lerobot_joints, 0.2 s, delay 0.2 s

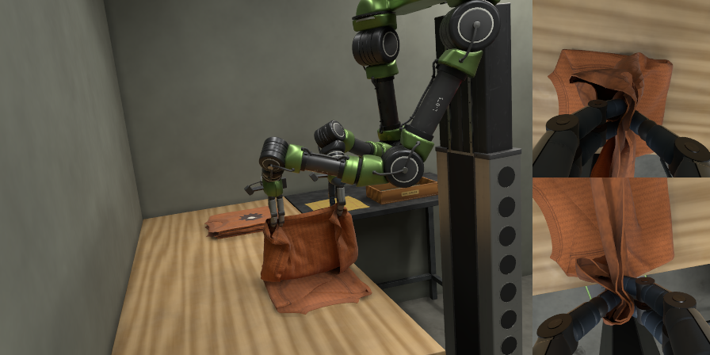R joints -22 -15 131 29 -93 129, 341 -69 230, 2 -7 -100, -18 -98 7, 0, tips 0 -8 145, 12 5 147, -12 4 147. L joints -26 23 84 41 -89 116, 540 -89 228, -1 -7 -100, -10 -99 7, 0, tips 0 11 145, 12 -4 146, -12 -4 148. Torso joints 772. Base. Camera 928 1213 646, -27 -94 -20, -95 30 -12
{"right_j1.pos": -22.4, "right_j2.pos": -15.4, "right_j3.pos": 131.3, "right_j4.pos": 28.7, "right_j5.pos": -92.6, "right_j6.pos": 129.3, "right_grip.pos": 0, "right_thumb_x.pos": 0.0, "right_thumb_y.pos": -7.9, "right_thumb_z.pos": 145.4, "right_index_x.pos": 11.5, "right_index_y.pos": 4.8, "right_index_z.pos": 146.8, "right_middle_x.pos": -11.5, "right_middle_y.pos": 4.2, "right_middle_z.pos": 146.9, "left_j1.pos": -25.6, "left_j2.pos": 22.6, "left_j3.pos": 84.4, "left_j4.pos": 41.0, "left_j5.pos": -89.2, "left_j6.pos": 115.7, "left_grip.pos": 0, "left_thumb_x.pos": 0.0, "left_thumb_y.pos": 11.3, "left_thumb_z.pos": 145.3, "left_index_x.pos": 11.5, "left_index_y.pos": -4.0, "left_index_z.pos": 146.0, "left_middle_x.pos": -11.5, "left_middle_y.pos": -4.2, "left_middle_z.pos": 147.8, "t1.pos": 772.5, "forward.pos": 0.0, "left.pos": 0.0, "turn_left.pos": 0.0}

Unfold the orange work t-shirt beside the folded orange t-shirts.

{"right_j1.pos": -9.4, "right_j2.pos": -18.9, "right_j3.pos": 136.7, "right_j4.pos": 36.1, "right_j5.pos": -97.2, "right_j6.pos": 122.1, "right_grip.pos": 0, "right_thumb_x.pos": 0.0, "right_thumb_y.pos": 26.6, "right_thumb_z.pos": 121.7, "right_index_x.pos": 11.5, "right_index_y.pos": -22.5, "right_index_z.pos": 129.7, "right_middle_x.pos": -11.5, "right_middle_y.pos": -24.1, "right_middle_z.pos": 129.0, "left_j1.pos": -31.8, "left_j2.pos": 27.2, "left_j3.pos": 81.5, "left_j4.pos": 35.6, "left_j5.pos": -88.7, "left_j6.pos": 121.5, "left_grip.pos": 0, "left_thumb_x.pos": 0.0, "left_thumb_y.pos": -23.7, "left_thumb_z.pos": 122.1, "left_index_x.pos": 11.5, "left_index_y.pos": 21.9, "left_index_z.pos": 130.1, "left_middle_x.pos": -11.5, "left_middle_y.pos": 25.8, "left_middle_z.pos": 128.9, "t1.pos": 772.4, "forward.pos": 0.0, "left.pos": 0.3, "turn_left.pos": 0.0}
